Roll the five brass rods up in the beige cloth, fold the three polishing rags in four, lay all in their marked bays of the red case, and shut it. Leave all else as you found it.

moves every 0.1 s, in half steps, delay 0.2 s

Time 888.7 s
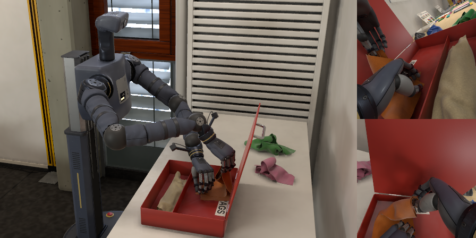C522 R546698615514597520582500442000t516543623i522556626m504554624r487549622l472551609e442657594 L520729621496592462459533585018t515470624i521436625m504437625r487436622l472434610e499677738

R506500506 L506500506 B500500491
R508500509500498500500 L507502508500498500500 B500500488
R511500515500496500500 L509500511500498500500 B500500486
R516500521500496500500 L512500516500496500500 B500500484
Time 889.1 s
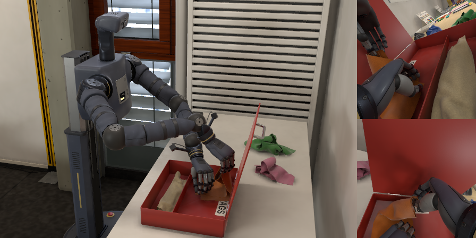C522 R545698614514597519581500442000t516543623i522556626m504554624r487549622l472551609e441657594 L519729620496592462459533585019t515470624i521436625m504437625r487436622l472434610e499678737

R521500525500496500500 L519500521500494500500 B500500483
R523500528500494500500 L523500524500494500500t499500500 B500500481
R526498533500492500500 L524500526500494500500 B500500480
R527498535500492500500 L526500529500494500500 B500500478
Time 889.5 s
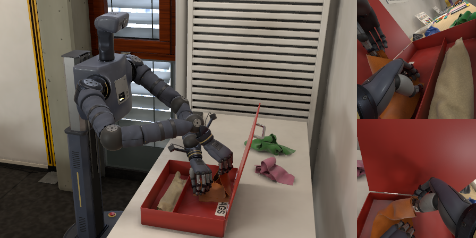C522 R544699612514597519580500441000t516543623i522556626m504554624r487549622l472551609e439658594 L517729619495592462461533586019t516470624i521436625m504437625r487436622l472434610e501679736

R529500539500492500500 L527500531498492501500 B500500477
R532500539500492500500 L528500532498492501500 B500500477
R534500543500492500500 L532502535500492500500 B500500478
R534500543500492500500 L533500534500490500500 B500500478
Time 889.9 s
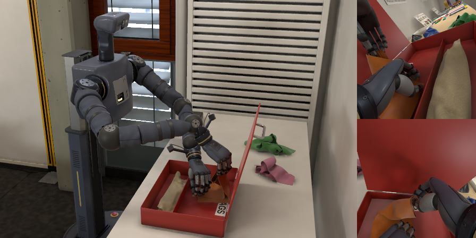C522 R542698610514597519580500440000t516543623i522556626m504554624r487549622l472551609e437658596 L516729617494592462462534586018t515470624i521436625m504437625r487436622l472434610e504681736

R534500543500492500500 L532500535500490500500 B500500478
R533498541499492498500 L531500533500492500500t501500500 B500500478
R533498541499492498500 L531502533500492500500e515500531 B500500479
R532500539500492500500 L530500531500492500500e514500529 B500500481
